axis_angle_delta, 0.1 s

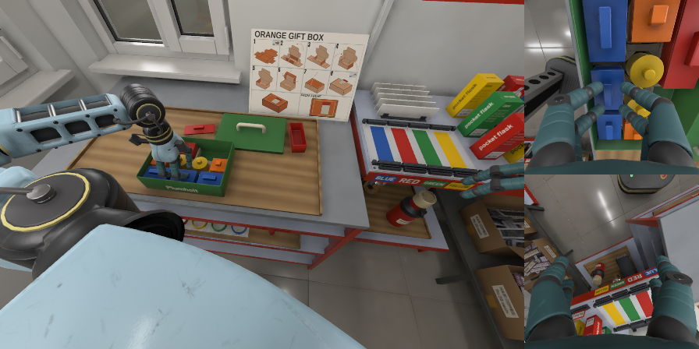R 515 -276 208, 0 0 -100, 0 100 0, 112, tips 19 -66 131, 19 66 131, -19 66 131, -19 -66 131. L 268 426 84, 0 -1 -100, 91 40 0, 21, tips 18 19 130, 19 -19 130, -19 -18 131, -19 19 131. Base. Head 33 56. Camera 112 39 555, 47 30 -83, 54 -84 0

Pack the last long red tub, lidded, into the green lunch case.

right position: 0.0 0.0 0.0; rotation: 0.94 0.35 0.00 0.1
left position: 4.3 3.0 2.0; rotation: 0.05 -0.04 1.00 3.1; gripper: 2.4; thumb: 0.0 0.1 0.0; index: 0.0 -0.1 0.0; middle: 0.0 -0.1 0.0; ring: 0.0 0.1 0.0
head: -0.1 0.0
